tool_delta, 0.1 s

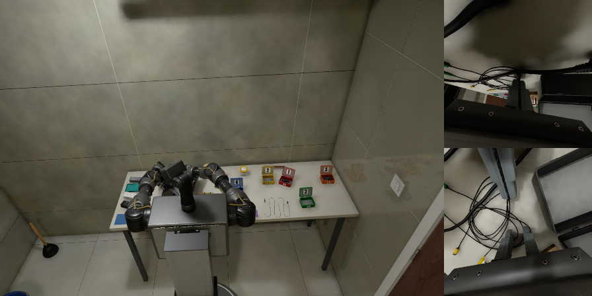R -311 1502 1365, -16 99 7, 39 0 92, 22. L -385 1495 1400, 60 73 -32, 55 -9 83, 2. Base. Camera 2318, -2 61 79, 100 4 0

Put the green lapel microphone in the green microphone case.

R500501500500500500500 L500500500500500500501 B500500500
